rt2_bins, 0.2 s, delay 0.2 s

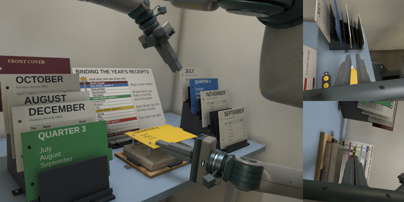R 412 110 84, 93 37 0, 0 1 100, 1. L 565 -48 307, -19 -62 -76, -94 -12 33, 14. Base. Camera -177 580 383, 80 -57 -21, -56 -82 10

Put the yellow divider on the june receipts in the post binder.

0 128 128 128 128 128 128 255 153 103 136 119 123 132 227 128 128 128
